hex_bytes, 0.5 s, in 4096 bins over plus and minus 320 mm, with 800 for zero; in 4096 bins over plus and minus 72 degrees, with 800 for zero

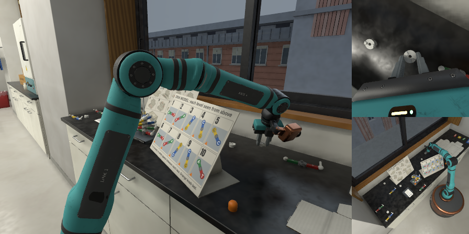R 397 375 843, 4 93 36, 99 0 -12, 30. Base. Camera 1231, 0 28 96, 100 1 0

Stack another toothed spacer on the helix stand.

98556364C8FE803566CD4800800800
